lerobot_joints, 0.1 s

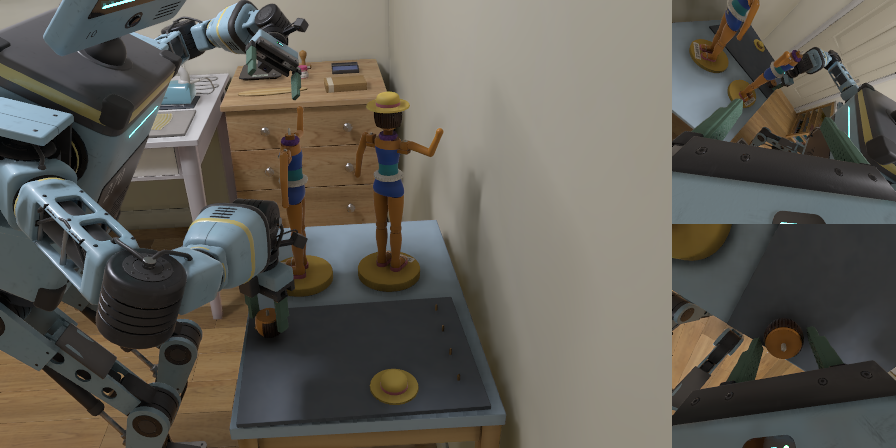R joints 104 47 -96 123 70 -81 24, 401 -181 49, 1 1 -100, 81 -58 0, 63. L joints 98 91 -55 123 151 -62 -19, 387 261 364, 9 -90 -43, -71 -36 60, 110. Torso joints 354. Base. Camera 595 -1066 741, -6 87 -49, 100 4 -5
{"right_j1.pos": 104.1, "right_j2.pos": 46.8, "right_j3.pos": -95.5, "right_j4.pos": 123.3, "right_j5.pos": 70.3, "right_j6.pos": -81.2, "right_j7.pos": 24.1, "right_grip.pos": 57, "left_j1.pos": 98.4, "left_j2.pos": 90.6, "left_j3.pos": -54.6, "left_j4.pos": 122.5, "left_j5.pos": 150.5, "left_j6.pos": -62.1, "left_j7.pos": -19.0, "left_grip.pos": 100, "t1.pos": 353.9, "forward.pos": 0.0, "left.pos": 0.0, "turn_left.pos": 0.0}

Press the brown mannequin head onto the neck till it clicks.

{"right_j1.pos": 103.3, "right_j2.pos": 46.6, "right_j3.pos": -95.9, "right_j4.pos": 122.8, "right_j5.pos": 69.2, "right_j6.pos": -80.5, "right_j7.pos": 24.0, "right_grip.pos": 57, "left_j1.pos": 98.4, "left_j2.pos": 90.6, "left_j3.pos": -54.6, "left_j4.pos": 122.5, "left_j5.pos": 150.5, "left_j6.pos": -62.1, "left_j7.pos": -19.0, "left_grip.pos": 100, "t1.pos": 354.0, "forward.pos": 0.0, "left.pos": 0.0, "turn_left.pos": 0.0}
